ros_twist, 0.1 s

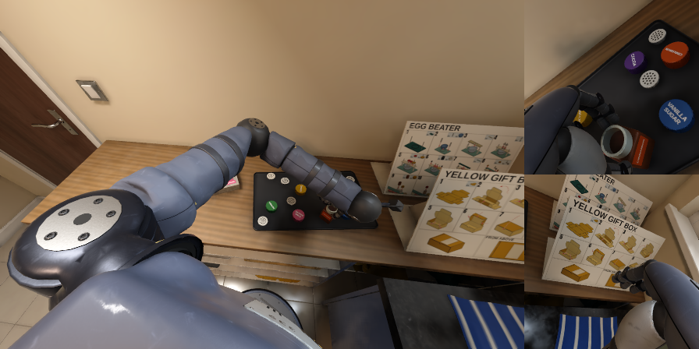R 378 -381 370, 0 0 -100, 100 0 0, 96, tips 15 -12 123, 21 106 124, 4 106 125, -13 107 122, -28 104 102. L 506 2 79, 0 0 -100, -84 -54 0, 47, tips 15 -15 125, 23 -78 126, 7 -77 125, -10 -40 66, -21 -39 59. Base. Head 34 50. Camera 114 42 634, 53 35 -77, 55 -83 0

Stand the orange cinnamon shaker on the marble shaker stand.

right_twist: {linear: {x: 0.000, y: 0.000, z: 0.000}, angular: {x: 0.00, y: 0.00, z: 0.00}}
right_gripper: {position: 0.096}
right_thumb: {thumb_x: 0.000, thumb_y: 0.000, thumb_z: 0.000}
right_index: {index_x: 0.000, index_y: 0.000, index_z: 0.000}
right_middle: {middle_x: 0.000, middle_y: 0.000, middle_z: 0.000}
right_ring: {ring_x: 0.000, ring_y: 0.000, ring_z: 0.000}
right_little: {little_x: 0.000, little_y: 0.000, little_z: 0.000}
left_twist: {linear: {x: 0.000, y: 0.000, z: 0.000}, angular: {x: 0.00, y: 0.00, z: 0.00}}
left_gripper: {position: 0.037}
left_thumb: {thumb_x: 0.000, thumb_y: 0.000, thumb_z: 0.000}
left_index: {index_x: 0.000, index_y: 0.000, index_z: 0.000}
left_middle: {middle_x: 0.000, middle_y: 0.000, middle_z: 0.000}
left_ring: {ring_x: 0.000, ring_y: 0.000, ring_z: 0.000}
left_little: {little_x: 0.000, little_y: 0.000, little_z: 0.000}
cmd_vel: {linear: {x: 0.000, y: 0.000}, angular: {z: 0.00}}
head: {pan: 0.00, tilt: 0.00}
